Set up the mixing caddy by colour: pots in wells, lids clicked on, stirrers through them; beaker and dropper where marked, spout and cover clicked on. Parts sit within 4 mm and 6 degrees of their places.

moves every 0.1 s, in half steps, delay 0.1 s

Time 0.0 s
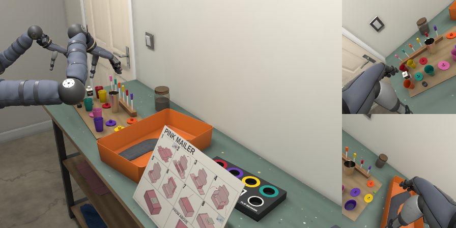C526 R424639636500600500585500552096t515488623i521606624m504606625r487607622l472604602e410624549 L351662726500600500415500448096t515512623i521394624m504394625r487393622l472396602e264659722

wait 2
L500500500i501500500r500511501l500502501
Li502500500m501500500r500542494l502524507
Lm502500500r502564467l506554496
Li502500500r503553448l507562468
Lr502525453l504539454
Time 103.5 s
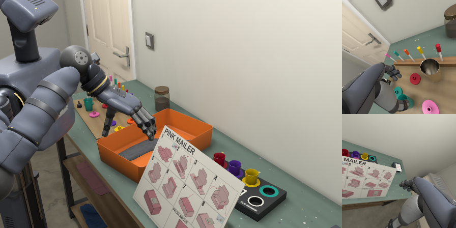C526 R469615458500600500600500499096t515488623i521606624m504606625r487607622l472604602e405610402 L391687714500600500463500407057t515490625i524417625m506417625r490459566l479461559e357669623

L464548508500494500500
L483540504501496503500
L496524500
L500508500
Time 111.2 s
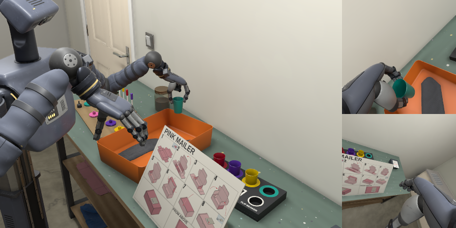C526 R464615452500600500600500492096t515488623i521606624m504606625r487607622l472604602e398610401 L504669627500600500407500464040t515482624i524427625m506426625r490457556l478458551e419662650

B500500484
B500500484
B500500483
B500500482
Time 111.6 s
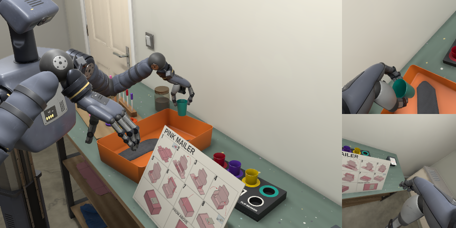C526 R460615448500600500599500487096t515488623i521606624m504606625r487607622l472604602e391610399 L508669621500600500405500468040t515482624i524427625m506426625r490457556l478458551e424662647

B500500482
B500500483
B500500483
B500500483
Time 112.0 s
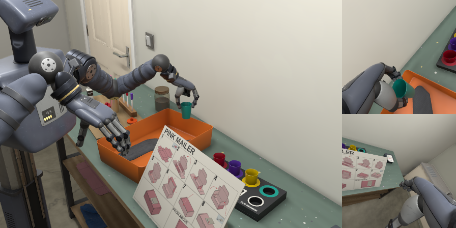C526 R455615443500600500598500482096t515488623i521606624m504606625r487607622l472604602e384610399 L513669613500600500404500474040t515482624i524427625m506426625r490457556l478458551e430662644

B500500484
B500500485
B500500486
B500500486
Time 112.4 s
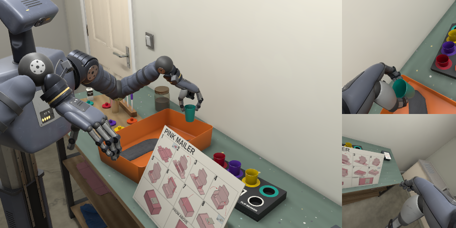C526 R450615439500600500597500477096t515488623i521606624m504606625r487607622l472604602e377610398 L516669606500600500402500478040t515482624i524427625m506426625r490457556l478458551e435662641

B500500487
B500500489
B500500491
B500500492
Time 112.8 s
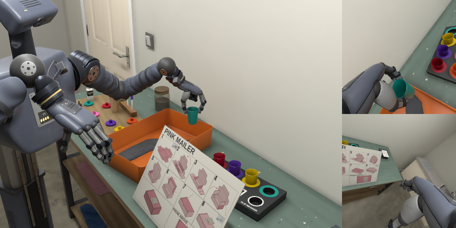C526 R446615436500600500597500474096t515488623i521606624m504606625r487607622l472604602e371610398 L519669601500600500402500482040t515482624i524427625m506426625r490457556l478458551e439662639

B500500493
B500500495
B500500497
hold
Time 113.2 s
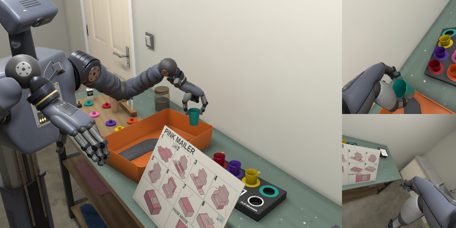C526 R444615435500600500596500472096t515488623i521606624m504606625r487607622l472604602e368610398 L520669598500600500401500484040t515482624i524427625m506426625r490457556l478458551e441662637

hold
hold
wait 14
L503500497
L520500484500504500500
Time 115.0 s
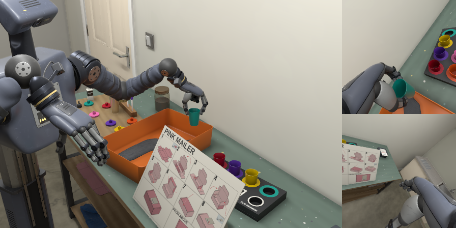C526 R444615435500600500596500472096t515488623i521606624m504606625r487607622l472604602e368610398 L520669598500600500401500484040t515482624i524427625m506426625r490457556l478458551e441662637

L539498469500506500500
L560498452500510500500
L572500439500514500500
L577500431498516499500
